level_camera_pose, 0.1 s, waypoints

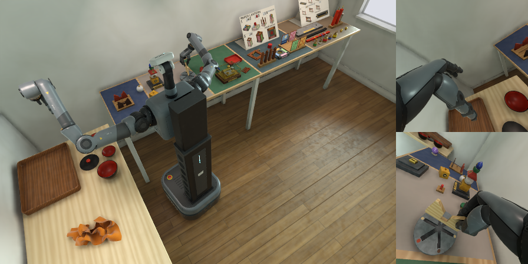R -168 1179 1694, -4 99 -11, -96 -7 -27, 4, tips 17 34 123, 24 54 126, 6 55 124, -14 43 56. L -877 883 934, 0 100 0, 62 0 -78, 96, tips 17 13 122, 29 -106 123, 6 -107 125, -18 -107 121. Base. Camera 1300, -4 78 63, 100 5 0
R458795673496599489404493473004t500500500i500500500m500500500r500500500 L281721483500600500562500422096t500500500i500500500m500500500r500500500 B500500500

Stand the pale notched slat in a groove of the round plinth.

R459802674497599490404494473000t505530487i498480491m500486492
